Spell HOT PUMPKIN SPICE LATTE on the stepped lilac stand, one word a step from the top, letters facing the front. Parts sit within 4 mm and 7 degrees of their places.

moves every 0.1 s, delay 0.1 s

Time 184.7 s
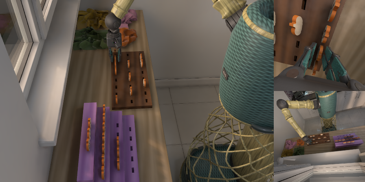C544 R469743578500600500400500492030e540594614

hold
hold
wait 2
R501498499
R501492499
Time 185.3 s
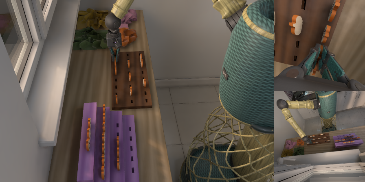C544 R469743578500600500400500492007e540594614

R500483499
R500470497e515487505
R501461492e519483504
R503461478e514479493
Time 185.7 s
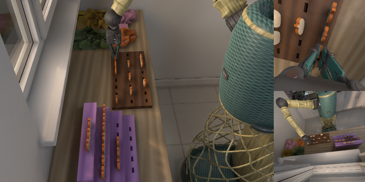C544 R469736577500600500400500492007e544591615

R504468462e504479482
R504478451e494481473
R505488447e488485468
R505496446e484489466
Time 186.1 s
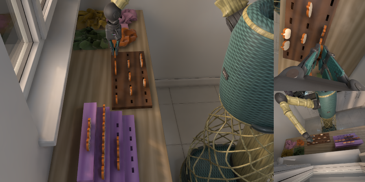C544 R470722563500600500400500492007e546582608

R505499446e483492465
R505500445e483492464
R505500445e484494463
R505499445e485494462
